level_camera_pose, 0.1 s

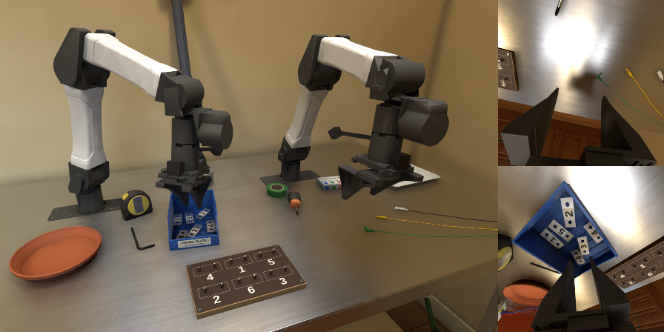R -129 331 589, -7 98 -17, 96 2 -28, 30. L 242 294 568, -4 100 -5, 93 5 37, 75. Camera 407, 0 38 93, 100 0 0
R468583397493598483596502472030 L560574392496600495593505537075

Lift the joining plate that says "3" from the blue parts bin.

R468587398492599485596503472030
